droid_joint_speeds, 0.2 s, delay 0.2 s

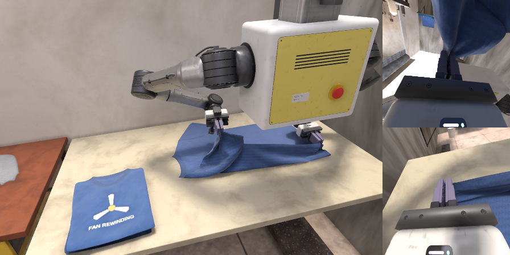R joints 52 50 -111 102 118 -96 49, 159 -277 66, -98 0 -18, 0 100 0, 4. L joints 71 39 -114 118 131 -93 66, 195 179 190, -96 13 -25, -14 -99 0, 4. Torso joints 430. Base. Camera -626 453 688, 86 -16 -49, -22 -97 -6

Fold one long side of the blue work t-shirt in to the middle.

[0.00, -0.01, 0.00, 0.00, 0.00, 0.00, 0.00, 0.99, -0.05, -0.19, -0.04, -0.43, -0.08, -0.30, -0.26, 1.00, 0.001, 0.000, 0.000, 0.00]
